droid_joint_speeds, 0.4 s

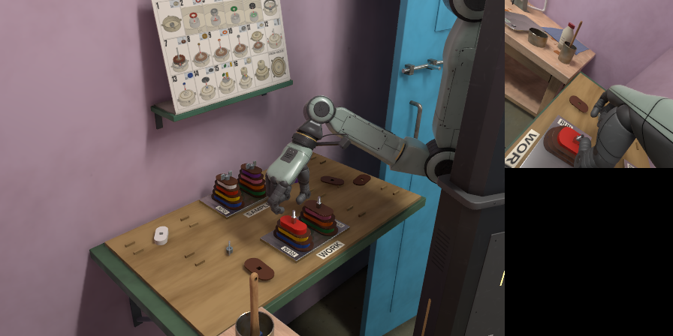R joints -63 -6 123 29 -92 -44, 148 384 127, -2 -1 -100, -42 91 1, 30, tips 22 23 129, 22 90 131, 8 52 89, -13 49 79. Torso joints 778. Base. Camera -803 756 777, 85 -25 -46, -29 -96 -2

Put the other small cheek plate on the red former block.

[-0.38, 0.21, -0.40, -0.08, 0.30, 0.38, 0.74, 0.000, 0.000, 0.000, 0.000, 0.000, 0.000, 0.000, 0.000, 0.000, 0.000, 0.000, 0.000, 0.000, 0.000, 0.000, 0.000]
